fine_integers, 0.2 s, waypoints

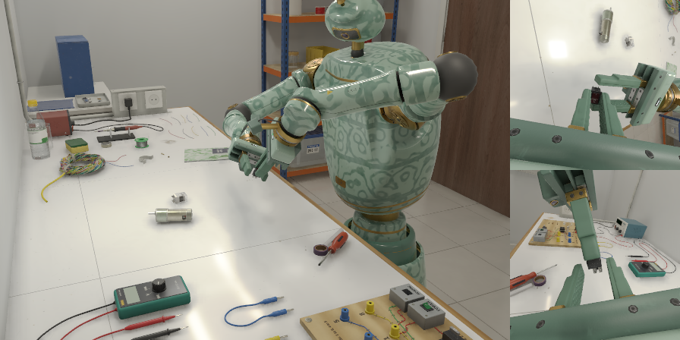R 529 202 167, 25 96 -15, 90 -17 40, 34. L 525 225 186, 25 -56 -79, -35 -81 46, 14. Camera 955 1247 592, -35 -87 -35, -93 38 -1
52867,20172,16741,-13153,-15498,-15681,3373,52525,22460,18562,25165,-3664,4731,1368

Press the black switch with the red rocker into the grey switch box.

52815,20016,16766,-13148,-15497,-15682,3373,52445,22567,18779,25166,-3666,4740,0
